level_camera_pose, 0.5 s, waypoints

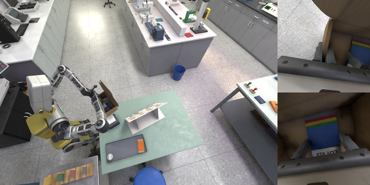R -349 1105 562, 21 96 18, 65 0 -76, 85. L -430 1084 675, 36 88 30, 65 -2 -76, 9. Base. Camera 1241, -1 83 55, 100 1 0
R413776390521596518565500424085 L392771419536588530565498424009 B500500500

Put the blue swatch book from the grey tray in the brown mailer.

R413776390521596518565500424101 L392771419537588529565498424000
